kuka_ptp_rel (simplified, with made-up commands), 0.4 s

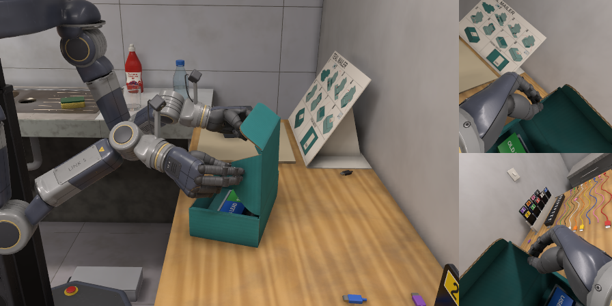R joints 13 17 -39 106 -41 -58 127, 599 -119 963, 88 41 -24, 42 -91 0, 0, tips 17 37 125, 23 50 125, 8 51 125, -11 43 56, -22 42 51. L joints 13 22 -42 105 -36 -63 124, 604 105 966, 85 -43 -30, -45 -89 -1, 0, tips 17 -38 124, 21 -53 126, 7 -52 125, -10 -43 56, -22 -42 51. Torso joints 509. Base. Camera 769 -844 1335, -23 89 -40, 97 25 1

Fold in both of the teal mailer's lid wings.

R: PTP_REL {A1 -1.84, A2 -6.05, A3 -1.62, A4 1.01, A5 -9.11, A6 -0.98, A7 5.80}
R: GRIP(0.1)
R: SET_index({index_x 0.8, index_y 1.1, index_z 0.6})
L: PTP_REL {A1 0.14, A2 -5.81, A3 -3.82, A4 1.53, A5 -8.23, A6 -1.27, A7 5.49}
